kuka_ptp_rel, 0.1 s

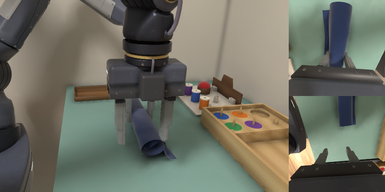R joints -11 14 9 103 -22 72 -60, 401 -159 118, 0 0 -100, 100 -3 0, 60. L joints -12 36 21 94 -33 66 -42, 447 42 46, 0 0 -100, -100 1 0, 44. Torso joints 374. Base. Camera 306 -489 323, 26 89 -37, 97 -26 4

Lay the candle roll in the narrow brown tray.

L: PTP_REL {A1 0.11, A2 -1.14, A3 -0.87, A4 0.24, A5 0.79, A6 0.16, A7 2.94}
L: GRIP(40.6)
